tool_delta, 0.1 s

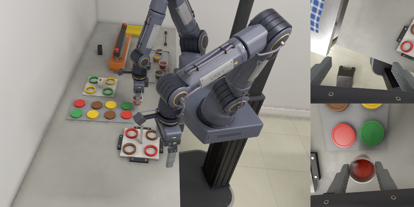R -17 876 1063, -1 100 -1, -7 1 100, 46. L 79 661 571, 0 100 0, -24 0 97, 110. Base. Camera 962, 5 65 76, 100 -8 0

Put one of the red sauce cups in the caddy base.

R509444500501500503498 L500500500 B500500500
